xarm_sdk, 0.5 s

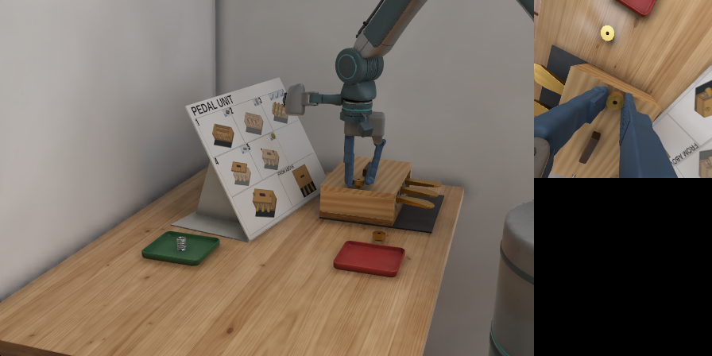R 296 504 97, 2 1 -100, -24 97 0, 24. Base. Camera -1160 123 561, 89 35 -30, 38 -93 2
arm.set_servo_cartesian([296.2, 504.4, 97.2, 179.9, 1.0, -166.4])
arm.set_gripper_position(229)
base.move(0.0, 0.0, 0.0)

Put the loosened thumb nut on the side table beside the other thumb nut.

arm.set_servo_cartesian([285.7, 494.0, 97.7, 180.3, 0.2, -97.8])
arm.set_gripper_position(193)
base.move(-0.1, 0.0, 0.0)
